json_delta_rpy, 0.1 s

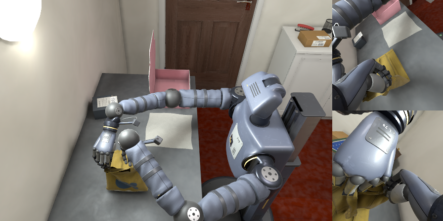R 665 120 980, 7 32 -94, 21 92 33, 0, tips 15 44 122, 21 55 125, 4 55 125, -13 50 122, -28 52 109. L 548 119 981, -3 29 -96, -12 95 29, 0, tips 17 -44 123, 21 -57 126, 4 -55 125, -12 -51 122, -28 -53 109. Base. Camera 439 712 1879, -1 -71 -70, -100 0 1

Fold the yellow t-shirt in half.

{"right": {"position": {"x": 0.8, "y": 6.7, "z": 0.2}, "rotation": {"roll": 0.0, "pitch": 0.1, "yaw": 0.8}, "grip": 0.01}, "left": {"position": {"x": 0.7, "y": 5.8, "z": -0.1}, "rotation": {"roll": 0.0, "pitch": 0.0, "yaw": 0.4}}, "base": {"forward": -2.5, "left": 0.0, "turn_left": -0.4}}
